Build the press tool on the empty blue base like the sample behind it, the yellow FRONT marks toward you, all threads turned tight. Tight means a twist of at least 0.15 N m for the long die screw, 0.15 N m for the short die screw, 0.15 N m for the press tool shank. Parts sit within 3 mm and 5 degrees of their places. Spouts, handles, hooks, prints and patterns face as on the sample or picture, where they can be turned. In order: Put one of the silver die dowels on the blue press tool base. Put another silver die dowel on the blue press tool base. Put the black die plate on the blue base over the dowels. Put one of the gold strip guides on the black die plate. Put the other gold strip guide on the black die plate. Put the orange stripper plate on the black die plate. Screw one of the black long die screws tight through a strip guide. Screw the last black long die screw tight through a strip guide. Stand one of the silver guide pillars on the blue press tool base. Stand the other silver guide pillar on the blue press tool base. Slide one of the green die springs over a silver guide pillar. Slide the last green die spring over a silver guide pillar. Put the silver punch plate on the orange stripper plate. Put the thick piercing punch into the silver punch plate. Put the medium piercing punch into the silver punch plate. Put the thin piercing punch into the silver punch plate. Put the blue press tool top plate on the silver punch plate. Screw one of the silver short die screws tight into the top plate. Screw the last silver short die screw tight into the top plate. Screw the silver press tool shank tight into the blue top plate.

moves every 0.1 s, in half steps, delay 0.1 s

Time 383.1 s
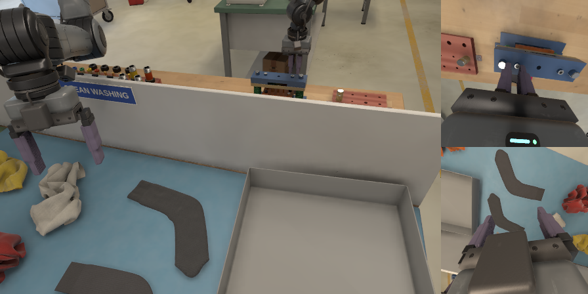C541 R425586345504597476401500484094e406566440 L559639509500600500405500532017e602506515

L554494498500418500500
L557500498500414500500
L558504500500414500500
L559506497500414500500
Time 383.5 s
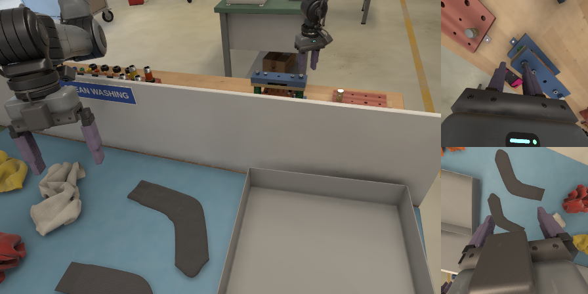C541 R425586345504597476401500484094e406566440 L570638508500600500404500471037e602499515

L557506498500416500500
L556506499500416500500
L558508500500414500500
L557512498500414500500
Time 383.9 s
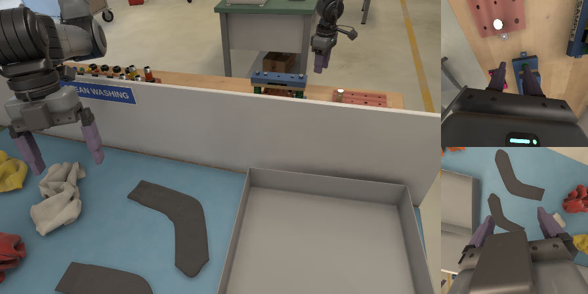C541 R425586345504597476401500484094e406566440 L583639508499600500441500419037e602496515

L557516498502414499500
L557526498502414499500
L556536497499416498500
L547548498499426498500
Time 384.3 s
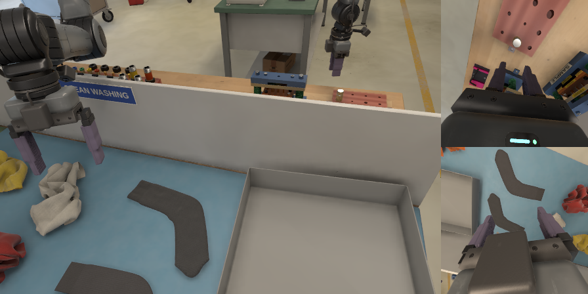C541 R425586345504597476401500484094e406566440 L596644508500600500503500400037e602498515

L538558500500440500500
L526556500500462500500e493556485
L513546500500480500500
L505532496500492500500
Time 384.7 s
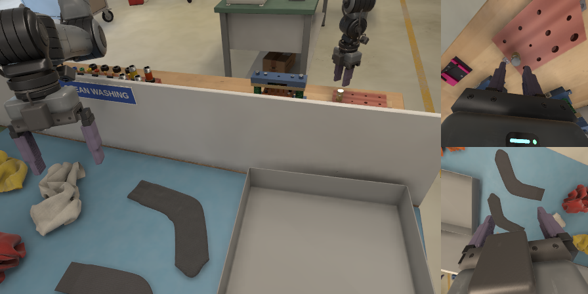C541 R425586345504597476401500484094e406566440 L603656508500600500540500408037e601509513

L501522504502498499500
L501514502
hold
L502502499
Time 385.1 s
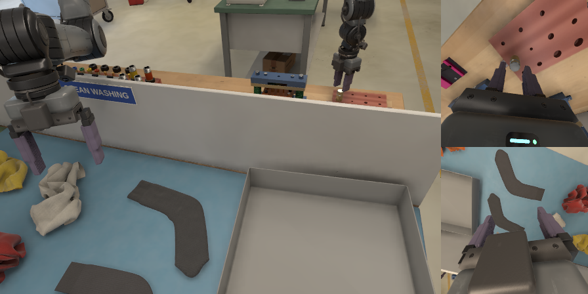C541 R425586345504597476401500484094e406566440 L604661508500600500542500409037e600515511

hold
hold
hold
L500510500
L500522500
